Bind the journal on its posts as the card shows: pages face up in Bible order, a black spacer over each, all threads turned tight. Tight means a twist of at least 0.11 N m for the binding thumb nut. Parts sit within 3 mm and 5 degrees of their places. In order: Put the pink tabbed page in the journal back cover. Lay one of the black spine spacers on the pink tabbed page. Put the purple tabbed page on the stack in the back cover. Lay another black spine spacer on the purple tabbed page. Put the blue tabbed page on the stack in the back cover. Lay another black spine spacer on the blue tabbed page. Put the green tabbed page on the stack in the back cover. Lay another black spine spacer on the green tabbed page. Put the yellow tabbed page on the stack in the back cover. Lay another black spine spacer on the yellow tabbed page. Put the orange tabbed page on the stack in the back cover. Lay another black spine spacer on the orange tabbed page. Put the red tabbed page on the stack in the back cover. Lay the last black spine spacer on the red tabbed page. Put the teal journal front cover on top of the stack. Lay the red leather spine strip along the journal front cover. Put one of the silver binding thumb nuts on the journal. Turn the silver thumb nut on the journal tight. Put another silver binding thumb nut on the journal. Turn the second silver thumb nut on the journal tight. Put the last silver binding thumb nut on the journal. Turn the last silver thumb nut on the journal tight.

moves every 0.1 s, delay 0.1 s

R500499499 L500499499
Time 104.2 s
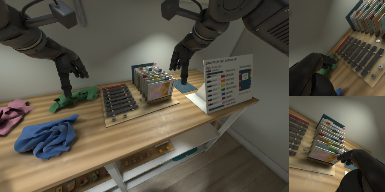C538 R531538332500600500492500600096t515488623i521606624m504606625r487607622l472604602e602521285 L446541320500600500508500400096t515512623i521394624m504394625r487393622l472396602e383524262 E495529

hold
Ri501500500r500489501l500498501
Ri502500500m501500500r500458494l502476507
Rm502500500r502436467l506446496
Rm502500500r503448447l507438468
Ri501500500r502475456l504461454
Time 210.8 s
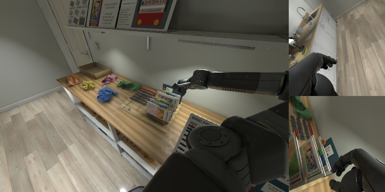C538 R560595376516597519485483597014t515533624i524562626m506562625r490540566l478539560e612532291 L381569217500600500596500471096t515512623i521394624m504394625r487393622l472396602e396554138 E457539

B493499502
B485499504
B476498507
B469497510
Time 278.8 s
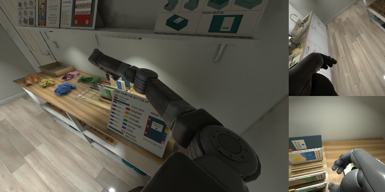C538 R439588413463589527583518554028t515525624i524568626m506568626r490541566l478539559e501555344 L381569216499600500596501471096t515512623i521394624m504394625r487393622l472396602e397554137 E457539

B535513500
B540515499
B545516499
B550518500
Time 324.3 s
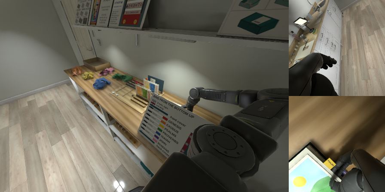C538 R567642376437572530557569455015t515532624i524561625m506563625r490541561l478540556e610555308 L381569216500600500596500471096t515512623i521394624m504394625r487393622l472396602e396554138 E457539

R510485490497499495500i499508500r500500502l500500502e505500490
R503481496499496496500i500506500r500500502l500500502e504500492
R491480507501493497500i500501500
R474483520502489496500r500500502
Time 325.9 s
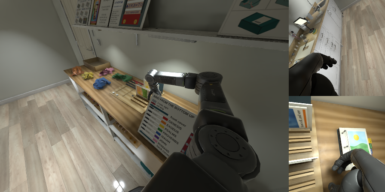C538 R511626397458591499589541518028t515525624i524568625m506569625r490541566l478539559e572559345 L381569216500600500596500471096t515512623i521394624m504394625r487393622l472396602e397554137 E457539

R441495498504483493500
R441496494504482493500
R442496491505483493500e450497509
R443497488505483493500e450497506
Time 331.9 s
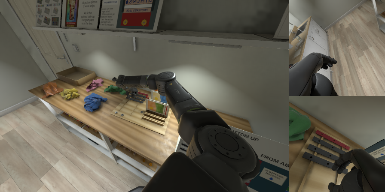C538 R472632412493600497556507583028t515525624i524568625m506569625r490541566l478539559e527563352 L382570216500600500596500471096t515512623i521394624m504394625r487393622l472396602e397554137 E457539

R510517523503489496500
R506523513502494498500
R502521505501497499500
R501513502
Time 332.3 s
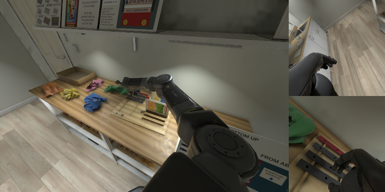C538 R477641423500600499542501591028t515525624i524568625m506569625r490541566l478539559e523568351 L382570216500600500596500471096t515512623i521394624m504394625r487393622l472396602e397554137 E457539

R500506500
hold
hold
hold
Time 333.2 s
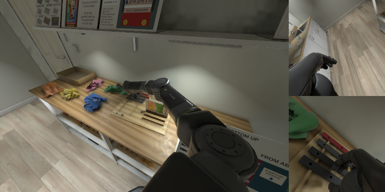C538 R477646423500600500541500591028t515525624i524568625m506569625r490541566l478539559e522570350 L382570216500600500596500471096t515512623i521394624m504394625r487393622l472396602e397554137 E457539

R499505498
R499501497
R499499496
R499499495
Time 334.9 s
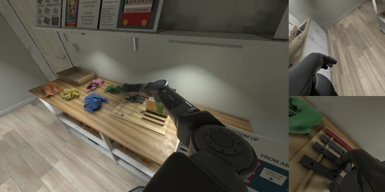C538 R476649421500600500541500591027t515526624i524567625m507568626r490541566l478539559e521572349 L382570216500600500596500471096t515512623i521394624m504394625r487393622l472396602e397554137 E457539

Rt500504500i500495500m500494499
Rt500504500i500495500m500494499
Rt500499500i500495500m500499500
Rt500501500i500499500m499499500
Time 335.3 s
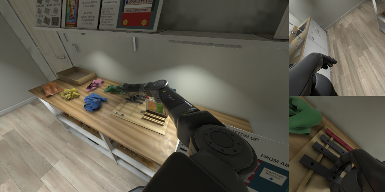C538 R476649421500600500541500591019t515528625i524562626m507562626r490541566l478539559e521572349 L382570216500600500596500471096t515512623i521394624m504394625r487393622l472396602e397554137 E457539

Rt501507499i499498499m499498499r500500499
Rt501513497i499497498m499495498r500500497l501500497
Ri499495498
Rt501513496i499493498m500493497r500500497
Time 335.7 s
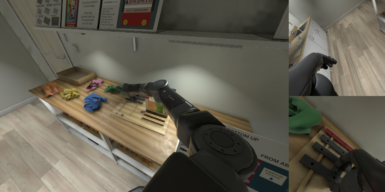C538 R476649421500600500541500591018t515529624i524562625m506562626r490541564l479539558e521572349 L382570216500600500596500471096t515512623i521394624m504394625r487393622l472396602e397554137 E457539

Rt501512497r500500497l501501498
Rl501501498
Rr500500497l500500498
Rr500500497l500500498
hold
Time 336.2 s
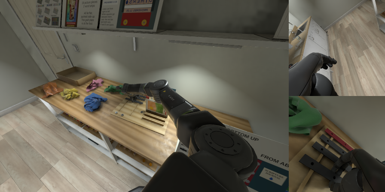C538 R476649421500600500541500591018t515529624i524562625m506562625r490540560l479540554e521572349 L382570216500600500596500471096t515512623i521394624m504394625r487393622l472396602e397554137 E457539

Rr500501497l500501498e505509498
Re505513498
Re506514497
Rt500512497m500494498r500501499l500501499e504513497
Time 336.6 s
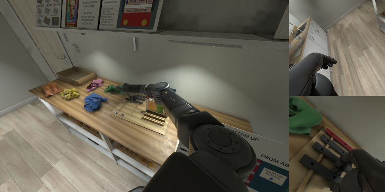C538 R476649421500600500541500591018t515529624i524561625m506562625r490541557l478541552e523576349 L382570216500600500596500471096t515512623i521394624m504394625r487393622l472396602e397554137 E457539

Re504514496
Re503512496
Rr500501499
hold
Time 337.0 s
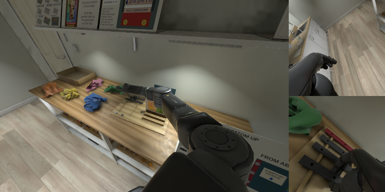C538 R476649421500600500541500591018t515529624i524561625m507562625r490542557l478542551e524580348 L382570216500600500596500471096t515512623i521394624m504394625r487393622l472396602e397554137 E457539

hold
R500493499
R500484499500499500500
R501470498500497500500
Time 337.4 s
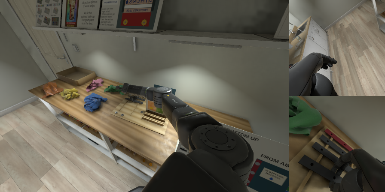C539 R476647421500600500541500591018t514529624i524561625m507562625r490543556l478542551e525580348 L382570216500600500596500471096t515512623i521394624m504394625r487393622l472396602e397554137 E457539

R501458496499495499500
R500448493498492498500
R500444490498488497500
R503444486498485496500
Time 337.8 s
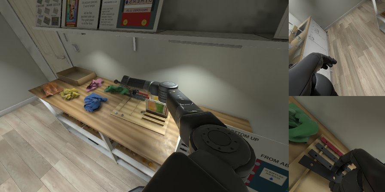C539 R475631419502600499533500594018t514529624i524561625m507562625r490543556l478542551e530574350 L382570216500600500596500471096t515512623i521394624m504394625r487393622l472396602e397554137 E457539

R508445483498484496500t502513497
R516449479498483496500
R524454475498482497500
R533462472498481498500
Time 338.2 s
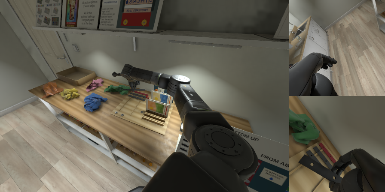C538 R480610412508600498511501599018t515529625i524561625m507562625r490543556l478542551e542566352 L382570216500600500596500471096t515512623i521394624m504394625r487393622l472396602e397554137 E457539

R539469470499481499500e558486489
R545476470499483499500e562486483
R547482469499484500500
R548488469499484500500
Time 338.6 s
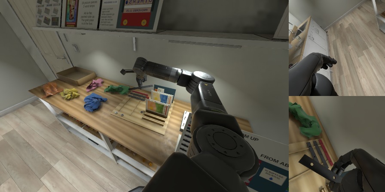C538 R496598400510599500486501599018t515529625i524561625m507562625r490543556l478542551e565560348 L381570216500600500596500471096t515512623i521394624m504394625r487393622l472396602e397554137 E457539

R549492470499485501500
R550495470499485501500
R551497471499486501500
R551501472499486501500
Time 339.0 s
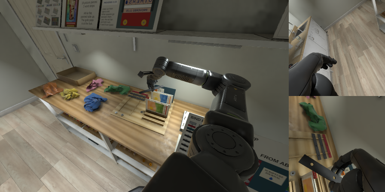C538 R515595388509600503465501594018t515529625i524561625m507562625r490543556l478542551e589557334 L381570216500600500596500471096t515512623i521394624m504394625r487393622l472396602e397554137 E457539

R551503473499486502500
R551506475499485502500e541492440
R551509477499484502500
R550514479499484502500
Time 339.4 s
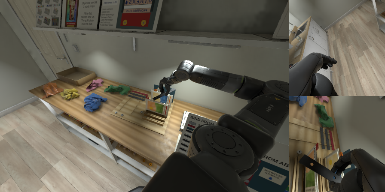C538 R536597377506600504447500585018t515529625i524561625m507562625r490543556l478542551e608552312 L381570216500600500596500471096t515512623i521394624m504394625r487393622l472396602e397554138 E457539

R550519482498483501500
R549525486498483501500e513504458
R547530491498482502500e509512468
R543537496498482502500e505517481
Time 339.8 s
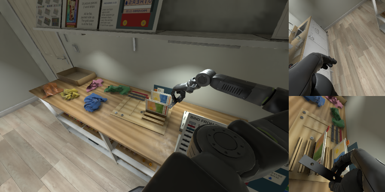C538 R556605370503600503429500570018t515529625i524561625m507562625r490543556l478542551e616551292 L381570216500600500596500471096t515512623i521394624m504394625r487393622l472396602e396554138 E457539

R538541501498483501500e502519494
R532545504498485500500
R526546506498486500500
R518542505499490500500
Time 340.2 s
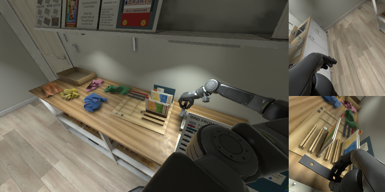C538 R571622370500600500415500553018t515529625i524561625m507562625r490543556l478542551e617559288 L381569216500600500596500471096t515512623i521394624m504394625r487393622l472396602e396554138 E457539

R512534504500493500500
R506524502500496500500
R502515500
hold
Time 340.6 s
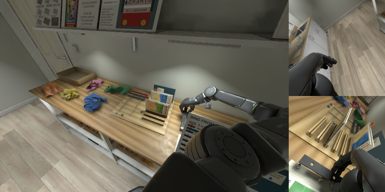C538 R575635371500600499411500545018t515529625i524561625m507562625r490543556l478542551e615564292 L381569216500600500596500471096t515512623i521394624m504394625r487393622l472396602e396554138 E457539

R499501500
hold
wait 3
R497499501
hold
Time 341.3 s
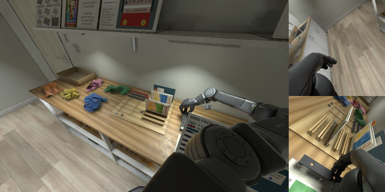C538 R575636371500600500411500545018t515529625i524561625m507562625r490543556l478542551e615564293 L381569216500600500596500471096t515512623i521394624m504394625r487393622l472396602e396554138 E457539

hold
R498499500
hold
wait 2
Re500491503
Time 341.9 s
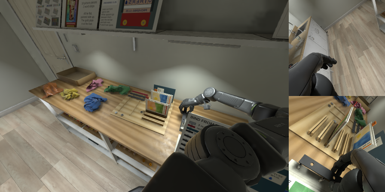C538 R575636371500600500411500545018t515529625i524561625m507562625r490543556l478542551e615564293 L381569216500600500596500471096t515512623i521394624m504394625r487393622l472396602e396554138 E457539

Rt501513496i499495499m499494498e500483505
Re500481507
Re498483506
Re499486505 Le502499498
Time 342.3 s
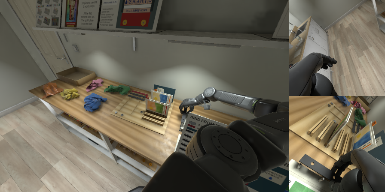C538 R575636371500600499411500545018t515530624i524562626m506562626r490543556l478542551e615559295 L381569216500600500596500471096t515512623i521394624m504394625r487393622l472396602e396554138 E457539

hold
hold
hold
R499500497
R499501494500501499500
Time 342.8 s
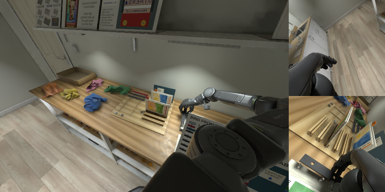C538 R575636371500600500411500545018t515530624i524562626m506562626r490543556l478542551e615556296 L381570216500600500596500471096t515512623i521394624m504394625r487393622l472396602e396554137 E457539

R499502489500502498500
R498502487
R498502489500501499500
R498501493500501499500
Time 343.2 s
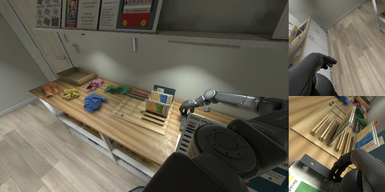C538 R575637367501600500412501547018t515530624i524562626m506562626r490543556l478542551e615554293 L381570216500600500596500471096t515512623i521394624m504394625r487393622l472396602e396554137 E457539

R499500497
Ri499493498
R499501500
R499502500
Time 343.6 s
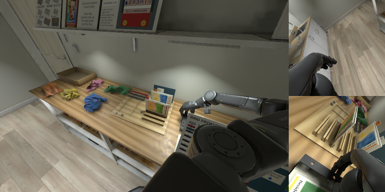C538 R575638366502600500412502547018t515530624i524562626m506562626r490543556l478542551e616554292 L381570216500600500596500471096t515512623i521394624m504394625r487393622l472396602e396554138 E457539

R499502500
R499502501
R499502501
R499502501
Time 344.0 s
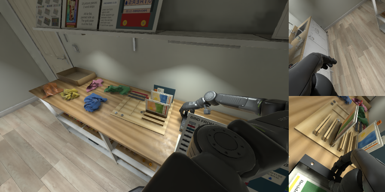C538 R575639365502600500412502547018t515530624i524562626m506562626r490543556l478542551e616554292 L381570216500600500596500471096t515512623i521394624m504394625r487393622l472396602e396554138 E457539

R499502500
hold
R499501500
hold
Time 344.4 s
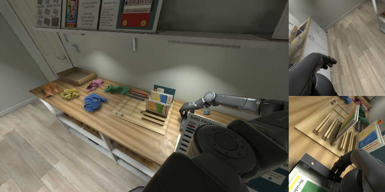C538 R575640366502600500412502547018t515530624i524562626m506562626r490543556l478542551e616554293 L381570216500600500596500471096t515512623i521394624m504394625r487393622l472396602e396554138 E457539

hold
hold
R499500500
R499501501
hold
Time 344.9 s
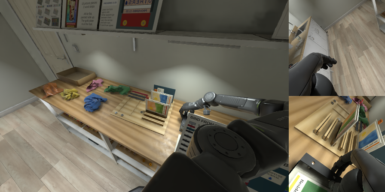C538 R575640366502600500412502547018t515530624i524562626m506562626r490543556l478542551e616555293 L381570216500600500596500471096t515512623i521394624m504394625r487393622l472396602e396554138 E457539

R498500502
R498500501
R498500500
R498500499
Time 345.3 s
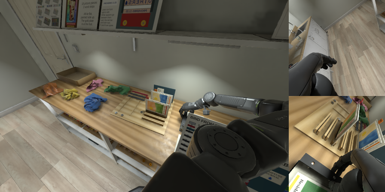C538 R575641366502600500412502547018t515530624i524562626m506562626r490543556l478542551e615555293 L381570216500600500596500471096t515512623i521394624m504394625r487393622l472396602e396554138 E457539

R499500499
hold
hold
R500500501
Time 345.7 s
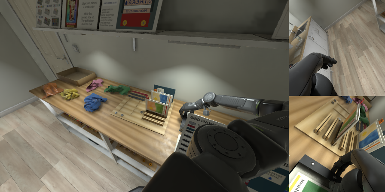C538 R575641365502600500412502547018t515530624i524562626m506562626r490543556l478542551e616555293 L381570216500600500596500471096t515512623i521394624m504394625r487393622l472396602e396554138 E457539

hold
R499501501
R498500501
R498500501
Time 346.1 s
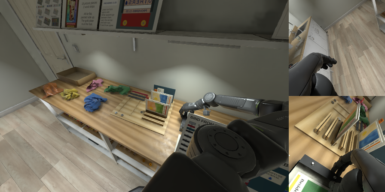C538 R575642366502600500412502547018t515530624i524562626m506562626r490543556l478542551e615555293 L381570216500600500596500471096t515512623i521394624m504394625r487393622l472396602e396554138 E457539

R498500500
hold
R499500499
hold
R499500501t500512497
R499502501
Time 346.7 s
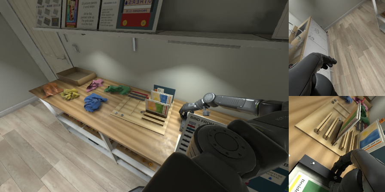C538 R575642365502600500412502547018t515530624i524562626m506562626r490543556l478542551e616555293 L381570216500600500596500471096t515512623i521394624m504394625r487393622l472396602e396554138 E457539

R499504501t500509498i500495499m500495499
Rt500503499i500498499m500498499
R499501501t501500500i500501500m500501500
Rt500499500i499502500m500502500
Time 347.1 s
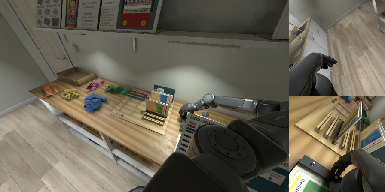C538 R575643366502600500412502547019t514528624i524562626m506562626r490543556l478542551e615556294 L381570216500600500596500471096t515512623i521394624m504394625r487393622l472396602e396554138 E457539

Rt500499500i500502500m500502500
Rt500498500i500503500m500503500
Rt500495500i500506500m500506500r500499501l500499501
Rr500498504l500500503
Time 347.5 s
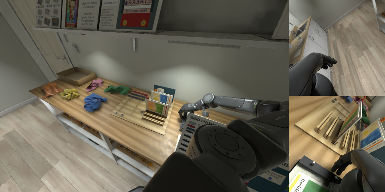C538 R575643366502600500412502547024t515527624i524565626m506565626r490543556l478542551e615556294 L381570216500600500596500471096t515512623i521394624m504394625r487393622l472396602e396554138 E457539

Rt500498500m500503500r500499504l500499504
Rt500501500m500500499r500499507l501497504
Rl501498504
Rr500499505l501499504
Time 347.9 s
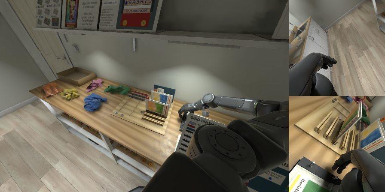C538 R575643366502600500412502547030t515524625i524569626m506569626r490541562l478539556e615556294 L381570216500600500596500471096t515512623i521394624m504394625r487393622l472396602e396554138 E457539

hold
hold
R499492500l500500501
R499484500t500503500i500495500m500497500
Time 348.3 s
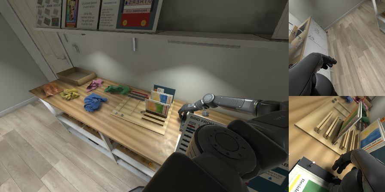C538 R575643366502600500412502547030t515525625i524569626m506569625r490540566l479539559e615556294 L381570216500600500596500471096t515512623i521394624m504394625r487393622l472396602e396554138 E457539

R499469501500502500500t500506500i500493500m500495500
R498458502500504500500i500493499
R498453506501510499500t500505500m500495500
R496457509502516499500t501504499i500496499m500498499
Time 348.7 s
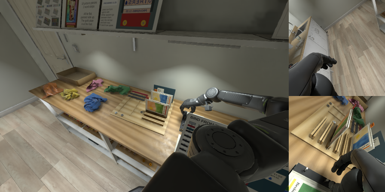C538 R575628367503600500415502553018t515530625i524562625m506564625r490540566l479539559e616549289 L381570216500600500596500471096t515512623i521394624m504394625r487393622l472396602e396554138 E457539

R495463511503519499500t500502500i500499500m500498500
R494469512503520499500t500505499i500499500m500498500
R492474513503520499500t501510497i499497499m500495499r500500498l500500498e491464502
R489476513503521499500t500499500i500501500m500499500r499500500l501500500
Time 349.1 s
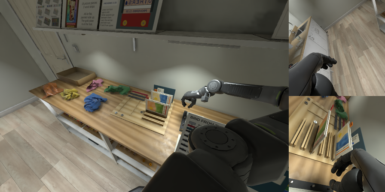C538 R573616371504600503430501572012t515534624i524560625m506561625r490540566l479539559e615540287 L381570216500600500596500471096t515512623i521394624m504394625r487393622l472396602e396554138 E457539

R487479513503521499500r500500501
R484481514503520499500m500503501r500500501l500500501e478456516
R482485513503518500500e482471515
R482488512503517500500m500501500e492491511
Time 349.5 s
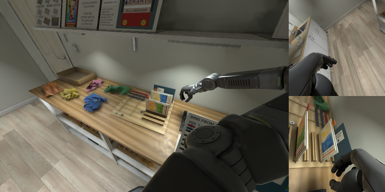C538 R569607376508600505453499588014t515533624i523561625m506561625r490540566l479539559e608522292 L381569216500600500596500471096t515512623i521394624m504394625r487393622l472396602e396554138 E457539

R482490513503518499500e501508511
R480490516504520498500
R478490519504520498500
R476490521503521499500
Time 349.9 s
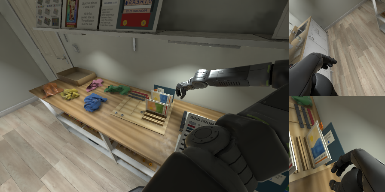C538 R561604382511599508476495597014t515532624i523561625m506561625r490540566l479539559e607523298 L381570216500600500596500471096t515512623i521394624m504394625r487393622l472396602e396554138 E457539

R475491523502521499500
R473492525501520498500
R472493526499520498500
R472494527498520498500
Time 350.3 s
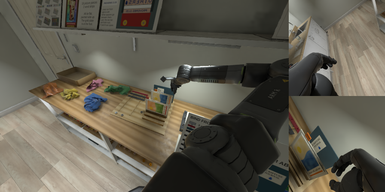C538 R551600391515599506504493600014t515532624i523561625m506561625r490540566l479539559e604534312 L381570216500600500596500471096t515512623i521394624m504394625r487393622l472396602e397554138 E457539

R473495528498520499500
R474498528497520499500
R476506524497517499500
R479516519497513499500
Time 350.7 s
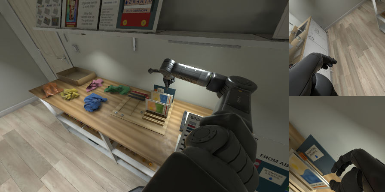C538 R541599401515599498532497595014t515532624i523561625m506561625r490540566l479539559e592557331 L381570216500600500596500471096t515512623i521394624m504394625r487393622l472396602e397554137 E457539

R487519512499508499500
R494516506500504499500
R499509501
R499504500
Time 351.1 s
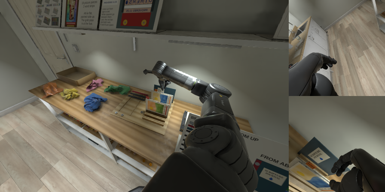C538 R537605405516599494541498591014t515532624i523561625m506561625r490540566l479539559e581570338 L381570216500600500596500471096t515512623i521394624m504394625r487393622l472396602e397554137 E457539

hold
hold
hold
Re502495500
Re502490501
